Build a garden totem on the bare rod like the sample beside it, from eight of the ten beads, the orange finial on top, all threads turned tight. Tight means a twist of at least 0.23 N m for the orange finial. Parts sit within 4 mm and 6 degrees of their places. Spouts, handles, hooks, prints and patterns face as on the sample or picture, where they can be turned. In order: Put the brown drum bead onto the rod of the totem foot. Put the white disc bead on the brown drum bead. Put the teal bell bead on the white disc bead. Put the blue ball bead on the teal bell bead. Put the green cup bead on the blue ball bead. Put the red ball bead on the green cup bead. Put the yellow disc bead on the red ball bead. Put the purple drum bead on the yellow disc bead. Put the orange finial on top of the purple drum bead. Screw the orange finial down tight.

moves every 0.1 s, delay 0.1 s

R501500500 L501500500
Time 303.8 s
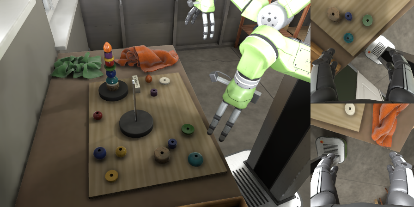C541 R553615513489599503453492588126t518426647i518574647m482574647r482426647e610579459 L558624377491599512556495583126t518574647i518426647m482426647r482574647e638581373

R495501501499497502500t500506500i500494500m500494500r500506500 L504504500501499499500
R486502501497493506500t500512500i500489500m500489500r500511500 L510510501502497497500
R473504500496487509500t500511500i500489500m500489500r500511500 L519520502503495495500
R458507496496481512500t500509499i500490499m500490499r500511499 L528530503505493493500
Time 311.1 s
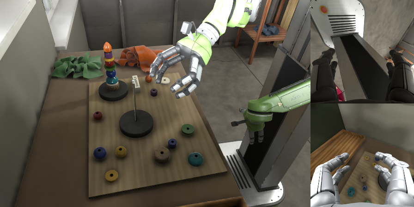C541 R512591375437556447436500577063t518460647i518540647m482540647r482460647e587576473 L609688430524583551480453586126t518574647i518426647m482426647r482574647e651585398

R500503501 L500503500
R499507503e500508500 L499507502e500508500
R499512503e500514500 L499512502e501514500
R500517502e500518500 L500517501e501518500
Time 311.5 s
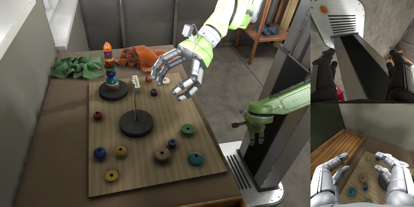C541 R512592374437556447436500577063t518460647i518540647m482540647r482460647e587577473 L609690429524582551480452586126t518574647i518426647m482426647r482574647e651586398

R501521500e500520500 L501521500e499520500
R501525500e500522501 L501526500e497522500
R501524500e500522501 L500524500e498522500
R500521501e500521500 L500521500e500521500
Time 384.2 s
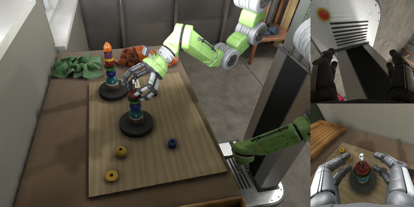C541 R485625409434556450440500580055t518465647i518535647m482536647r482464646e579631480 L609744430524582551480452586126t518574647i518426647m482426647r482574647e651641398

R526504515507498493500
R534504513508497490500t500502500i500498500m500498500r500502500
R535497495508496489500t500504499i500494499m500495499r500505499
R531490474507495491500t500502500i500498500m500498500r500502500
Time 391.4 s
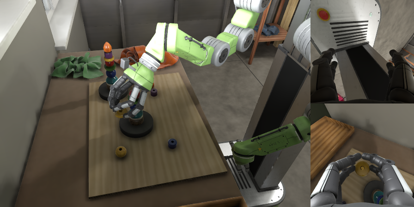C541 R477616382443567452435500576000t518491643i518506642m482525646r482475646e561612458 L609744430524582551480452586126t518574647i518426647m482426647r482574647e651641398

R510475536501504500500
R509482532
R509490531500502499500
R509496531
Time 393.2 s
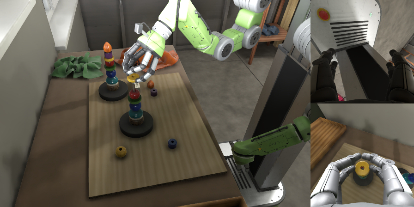C541 R484606408441567455440500580000t518491643i518506642m482525646r482475646e568615472 L609744430524582551480452586126t518574647i518426647m482426647r482574647e651641398

R501516501
R501519501
R500519501i500501500r500516496
R500514501t500494502i500507502m500490498r500510498
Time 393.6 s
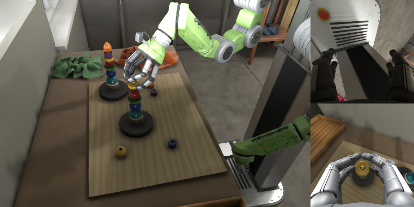C541 R484613408441567455440500580000t518491643i518506642m482526646r482475646e570619473 L609744430524582551480452586126t518574647i518426647m482426647r482574647e651641398

R501508500t500481503i500521504m500503499r500497499
R501502500t500473503i500529504m500511500r500489500
Rt500478502i500524503m500512500r500488500
Rm500510500r500490500
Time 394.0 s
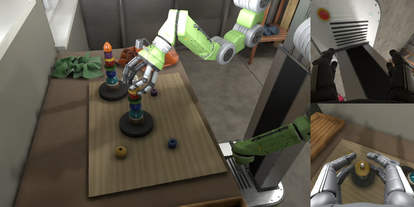C541 R484619408441567455440500580033t518474646i518523646m482529646r482471646e571621474 L609744430524582551480452586126t518574647i518426647m482426647r482574647e651641398

Rt500496500i500506500m500505500r500496500
Rm500501500
hold
R502499502
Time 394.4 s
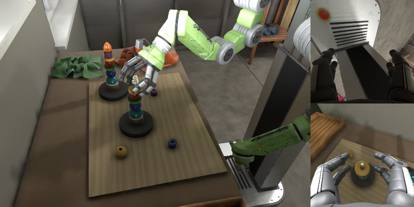C541 R484619408441567455440500580059t518463647i518537647m482538646r482462647e571621474 L609744430524582551480452586126t518574647i518426647m482426647r482574647e651641398

R508498506
R515497512e511506507
R524498522500502501500e519510513
R529502531500504501500t500503500i500497500m500497500r500503500e527513520 Le501500500
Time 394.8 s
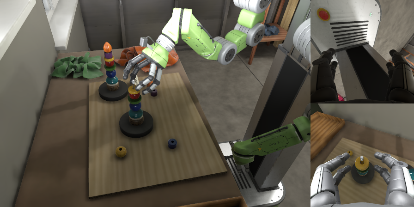C541 R489618412440567455440500580059t518463647i518537647m482537646r482462647e574622476 L609744430524582551480452586126t518574647i518426647m482426647r482574647e651641398

R526512537500508501500t500505500i500495500m500495500r500505500e532517524 Le499498500
R519523541499512502500t500505500i500495500m500495500r500505500
R514530542499515502500t500505500i500495500m500495500r500505500
R511532542500516502500t500504500i500495500m500495500r500505500
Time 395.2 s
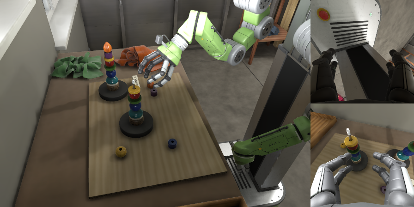C541 R498625429433564463452500588050t518467647i518533647m482533647r482467647e587630486 L609744430524582551480452586126t518574647i518426647m482426647r482574647e651641398

R510533542500516502500t500504499i500494499m500495499r500506499
R509534541499516502500t500502500i500498500m500498500r500502500
R508532539499515503500r500501500
R508529536500514503500
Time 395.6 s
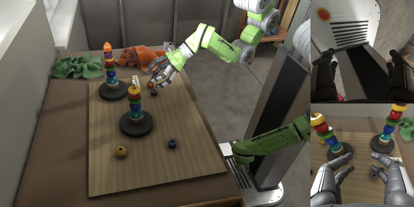C541 R502639447424562479474500596041t518471646i518528647m482529646r482471646e603636498 L609744430524582551480452586126t518574647i518426647m482426647r482574647e651641398

R506522527500510502500
R504514517500507501500
R502507508
R500502502
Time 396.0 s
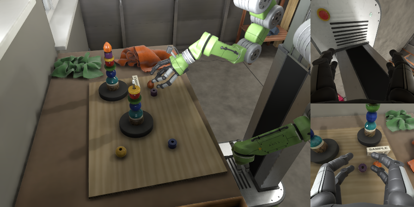C541 R505647458420560489487500599042t518471647i518529647m482529646r482471646e613638505 L609744430524582551480453586126t518574647i518426647m482426647r482574647e651641398

hold
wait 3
R500500499
R500501499
hold
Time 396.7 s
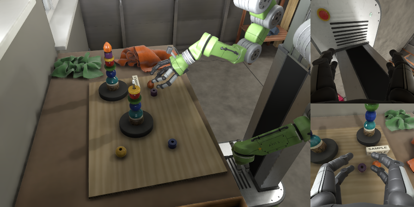C541 R504647458420560490487500599042t518471647i518529647m482529646r482471646e613638505 L609744430524582551480453586126t518574647i518426647m482426647r482574647e651641398

hold
hold
R495507499
R490515498
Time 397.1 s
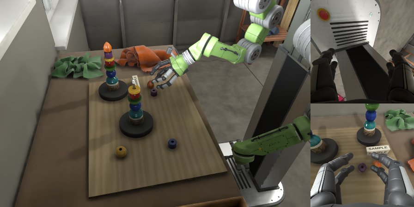C541 R504648457420560490487500599042t518471647i518529647m482529646r482471646e613638505 L609744430524582551480453586126t518574647i518426647m482426647r482574647e651641398

R490520499
R494520499
R498518500
R499515500t500503500i500497500m500497500r500503500
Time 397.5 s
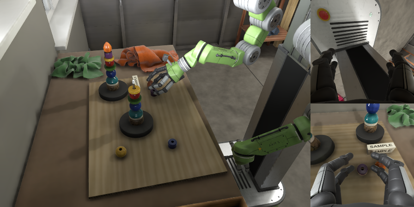C541 R501656457420560490487500599042t518471647i518529647m482529646r482471646e612640504 L609744430524582551480453586126t518574647i518426647m482426647r482574647e651641398

R500509500t500505500i500495500m500495500r500505500
R500503500t500505500i500495500
Rt500505500i500495500m500495500r500505500
Rt500505500i500495500m500495500r500505500
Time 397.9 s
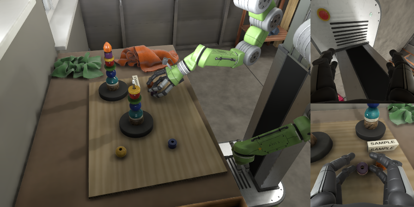C541 R501659457420560490487500599034t518476647i518525647m482525646r482475646e613641504 L609744430524582551480453586126t518574647i518426647m482426647r482574647e651641398

Rt500505500i500495500m500495500r500505500
Rt500505500i500494500m500499500r500501500
Rt500505500i500494500m500501500r500499500
Rt500505500i500494500
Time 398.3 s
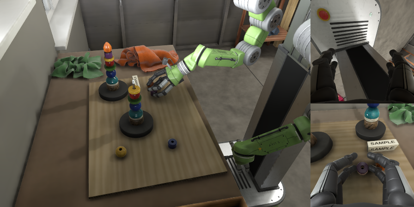C541 R501659457420560490487500599020t518483647i518519647m482523647r482477647e613641504 L609744430524582551480453586126t518574647i518426647m482426647r482574647e651641398

Rt500505500i500494500
Rt500505500i500494500r500501500
Rt500503499i500496499m500494499r500506499
Rt500506497i500491496m500488497r500512497
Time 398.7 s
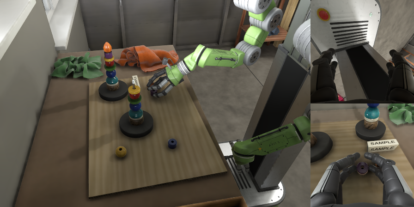C541 R501659457420560490487500599007t518489647i518512647m482524647r482477647e613641504 L609744430524582551480453586126t518574647i518426647m482426647r482574647e651641398

Rt500501500i500499500m500499500r500502500
R500500500t500503499i500495498m500495498r500506498
Rt500505498i500493497m500489496r500511496
Rt500507497i500489495m500486495r500514495
hold
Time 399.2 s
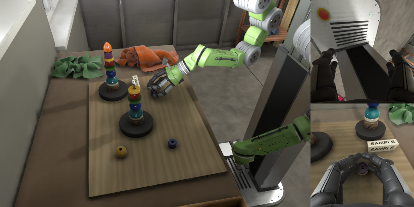C541 R501659457420560490487500599000t518493645i518506645m482522646r482479647e613641504 L609744430524582551480453586126t518574647i518426647m482426647r482574647e651641398

Rt500499501i500500501m500496499r500504499
hold
hold
R500491500t500502499i500497498m500493498r500507498
R500480499t500506497i500492496m500488496r500512496
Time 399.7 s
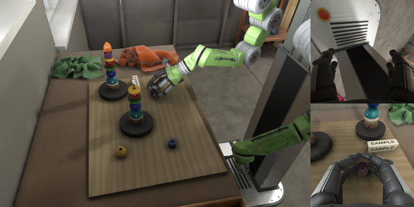C541 R501659457420560490487500599000t518492646i518506646m482522646r482479647e613641504 L609744430524582551480453586126t518574647i518426647m482426647r482574647e651641398

R500468496500499500500t500507497i500491496m500486496r500514496
R499461490500498500500t500503499i500496498m500491498r500509497
R497459479500495500500t500499500i500501500m500496499r500505499
R495460469500492500500
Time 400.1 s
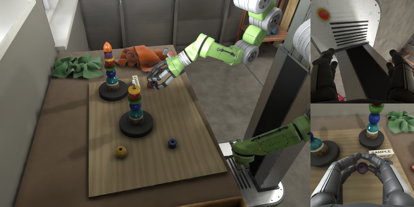C541 R500645454420559488485500599000t518493645i518505645m482522646r482479646e609639502 L609744430524582551480453586126t518574647i518426647m482426647r482574647e651641398

R494461463500489500500
R492461462500487500500t500502499i500497499m500493498r500507498
R490459465499486500500t500506498i500492497m500488497r500512496
R489457469499486500500t500507497i500491496m500486496r500514495
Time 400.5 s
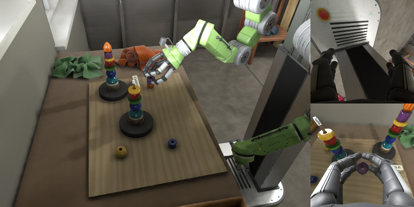C541 R497628437424559475468499595000t518492645i518506645m482522646r482479647e597635493 L609744430524582551480453586126t518574647i518426647m482426647r482574647e651641398

R487454474500485500500t500503499i500496498m500491497r500509497
R485453477500484500500t500499500i500501500m500496499r500505499
R484460477500486500500e466476481
R485470474499489500500e469480481
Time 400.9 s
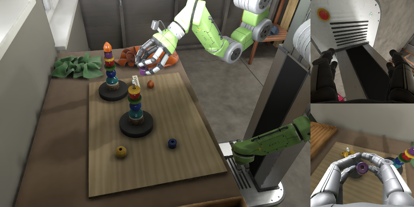C541 R491608425431560459448499585000t518492645i518506645m482522646r482479647e582625484 L609744430524582551480453586126t518574647i518426647m482426647r482574647e651641398

R486483472499493500500t500502499i500497499m500493498r500507498e476486483
R488494471500496500500t500506498i500492497m500488496r500512496 Le501502500
R492501475t500507497i500491496m500486495r500514495
R495503481t500503499i500496498m500491497r500509497
